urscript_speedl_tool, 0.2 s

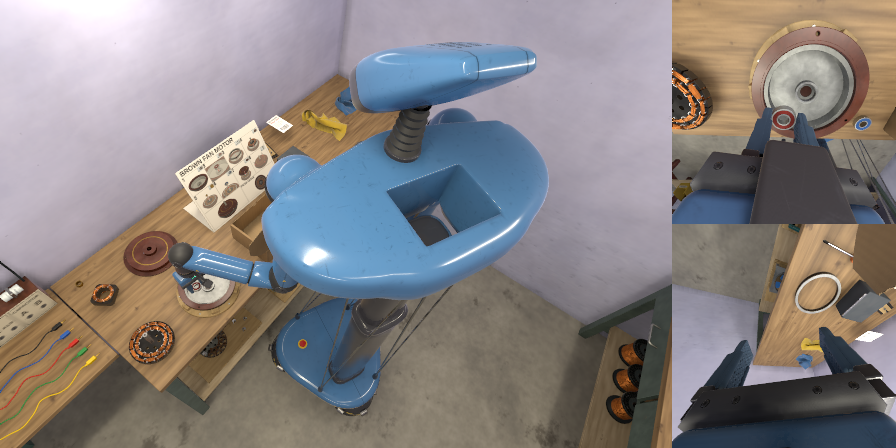R 209 1090 1013, 5 88 48, -99 0 11, 94. L -356 1260 548, 0 100 0, 71 0 71, 34. Base. Camera 1380, 9 83 56, 99 -11 0

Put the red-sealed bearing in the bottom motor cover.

speedl(in_tool([-0.009, 0.024, 0.124, -0.01, 0.24, 0.11]), a=5) # right
rq_move(109) # right
speedl(in_tool([0.038, 0.099, 0.068, -0.01, -0.01, -0.20]), a=5) # left
rq_move(254) # left
set_base([0.000, 0.000, 0.00])
